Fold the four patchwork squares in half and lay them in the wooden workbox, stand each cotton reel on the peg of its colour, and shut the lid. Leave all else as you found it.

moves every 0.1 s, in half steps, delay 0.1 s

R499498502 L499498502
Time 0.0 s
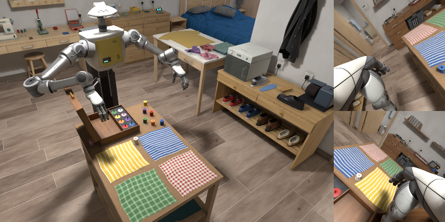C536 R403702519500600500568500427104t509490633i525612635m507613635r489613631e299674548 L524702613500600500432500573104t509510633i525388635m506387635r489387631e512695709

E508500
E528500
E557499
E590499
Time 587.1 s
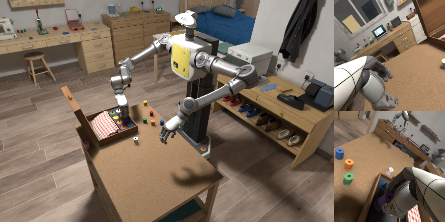C536 R429736564500600500540500408023t515528634i525567636m507568635r489561632e419693674 L504714481489599500578509562050t513482634i525417636m507417635r489416631e610633518

R501510503t500515496
R501510503t500515496
R501510503t500515496
R501510503t500515496
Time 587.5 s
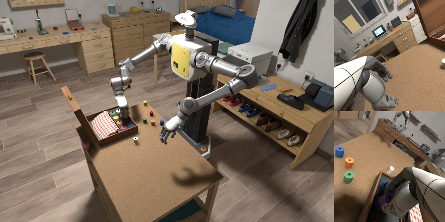C536 R429738564500600500540500408023t515528634i525567636m507568635r489561632e420694674 L504714481489599500578509562050t513482634i525417636m507417635r489416631e610633518

R502510504t500515496
R502510504t500515496
R501508503t500515496
Rt500515497
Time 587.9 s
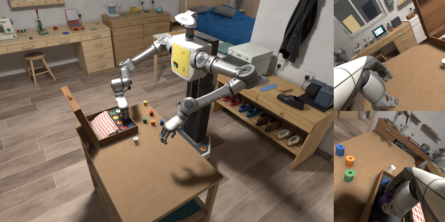C536 R429741565500600500540500408023t515528634i525567636m507568635r489561632e421696674 L504714481489599500578509562050t513482634i525417636m507417635r489416631e610633518

Rt500515497
Rt500515496
Rt500515496
Rt500508498i499494498m500497499
R502496501t500501500i500499500m500499500
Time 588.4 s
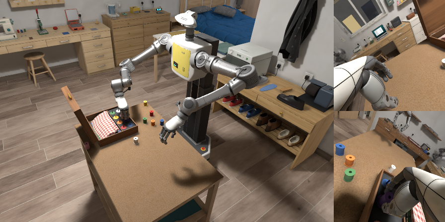C536 R429742564500600500540500408023t515528634i525567636m507568635r489561632e421696674 L504714481489599500578509562050t513482634i525417636m507417635r489416631e610633518

Rt500499500i500501500m500501500r500501500
R501496503
Rt500499500i500501500m500501500r500502500
Ri500501500m500501500r500502500
Rt499496500i500505500m500505500r500505500
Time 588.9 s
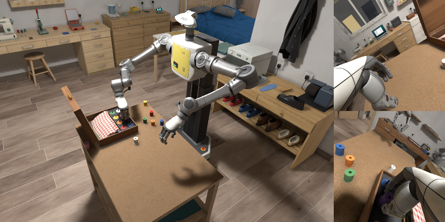C536 R429742564500600500540500408026t515526635i526569636m507569636r489562632e421696674 L504714481489599500578509562050t513482634i525417636m507417635r489416631e610633518

Rt499494500i500510500m500509500r500509500
R501494503t499492500i499512500m500511500r500511500
R501484503t499495499r500515500
R501468503t500498499
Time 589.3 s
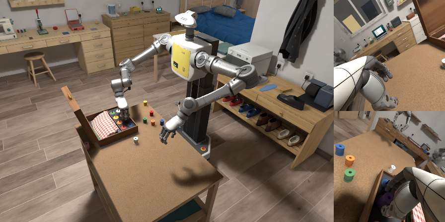C536 R429741564500600500540500408041t514520635i525578636m507578636r489571632e421696674 L504714481489599500578509562050t513482634i525417636m507417635r489416631e610633518

R501454503t500501500r500507500
R512450503
R537456506i500500499
R559466506
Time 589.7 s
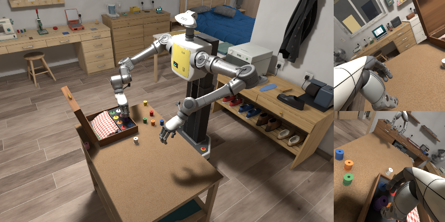C536 R430733564500600500540500408047t513519634i525582636m507582636r489582632e419692674 L504714481489599500578509562050t513482634i525417636m507417635r489416631e610633518

R572478508
R576488505
R578494506
R578498506
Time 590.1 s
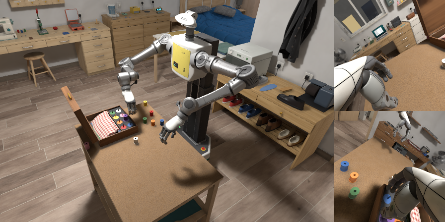C536 R444728565500600500540500408046t513519634i525582635m507582636r489582632e420693673 L504714481489599500578509562050t513482634i525417636m507417635r489416631e610633518

R577502508
R577506508
R578508506
R578512506
